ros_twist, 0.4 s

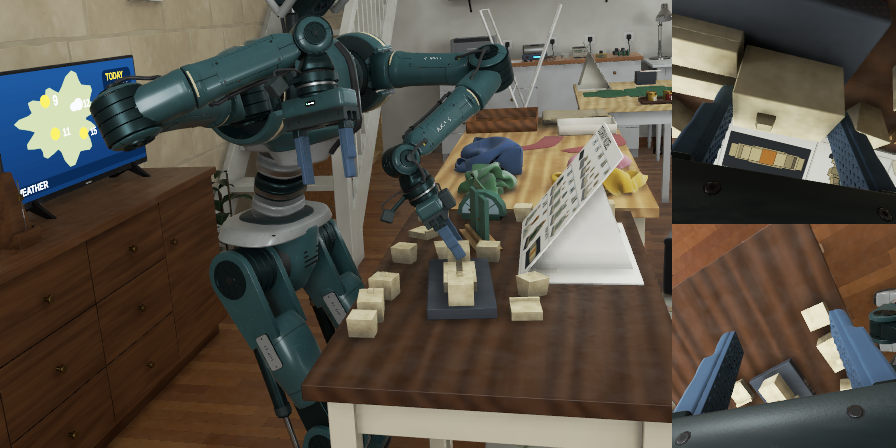R 303 -364 289, 19 -19 -96, -98 -1 -19, 66. L 354 26 59, 47 19 -86, -39 92 -1, 67. Base. Camera 914 -1365 522, -50 83 -26, 86 50 -7

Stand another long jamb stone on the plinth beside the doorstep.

right_twist: {linear: {x: 0.000, y: 0.000, z: 0.000}, angular: {x: 0.00, y: 0.00, z: 0.00}}
right_gripper: {position: 0.066}
left_twist: {linear: {x: 0.000, y: -0.001, z: -0.005}, angular: {x: 0.00, y: 0.00, z: 0.00}}
left_gripper: {position: 0.059}
cmd_vel: {linear: {x: 0.000, y: 0.000}, angular: {z: 0.000}}
